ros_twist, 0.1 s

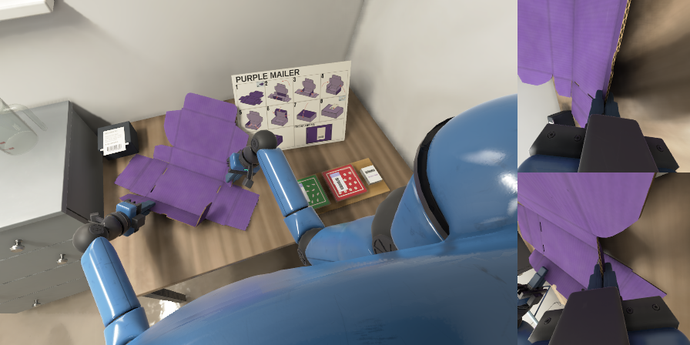R 517 -117 831, 18 48 -86, -21 -83 -51, 6. L 541 168 816, 51 -52 -69, -49 49 -72, 7. Base. Camera 91 -28 1599, 46 -21 -86, -42 -91 0

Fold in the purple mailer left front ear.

right_twist: {linear: {x: 0.001, y: 0.001, z: -0.006}, angular: {x: -0.11, y: -0.02, z: 0.08}}
right_gripper: {position: 0.000}
left_twist: {linear: {x: -0.020, y: -0.003, z: -0.005}, angular: {x: 0.10, y: 0.06, z: 0.12}}
left_gripper: {position: 0.000}
cmd_vel: {linear: {x: 0.000, y: 0.000}, angular: {z: 0.00}}
